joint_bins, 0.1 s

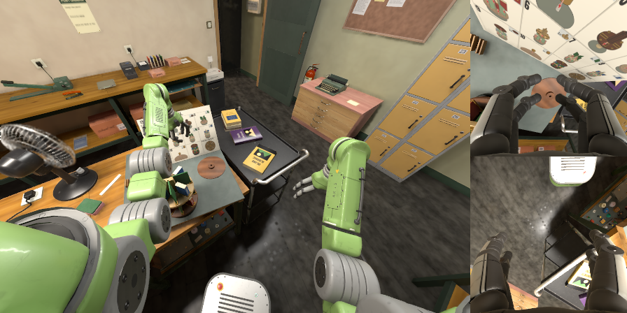R joints 8 -26 97 46 109 161 11, 471 -247 213, -1 0 -100, 0 100 0, 126, tips 18 -74 147, 18 74 147, -18 74 147, -18 -74 147. L joints 22 48 32 30 142 128 -93, 687 400 243, 17 -7 -98, 87 -46 19, 23, tips 19 20 147, 18 -19 147, -18 -20 147, -18 20 146. Torso joints 844. Base. Head 10 48. Camera 120 15 788, 65 12 -75, 17 -98 0

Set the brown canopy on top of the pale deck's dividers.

128 129 127 128 128 128 128 255 128 128 128 128 128 128 128 128 128 128 128 128 128 131 124 127 129 125 130 48 128 128 128 128 128 128 128 128 128 128 128 128 128 127 128 128 128 128
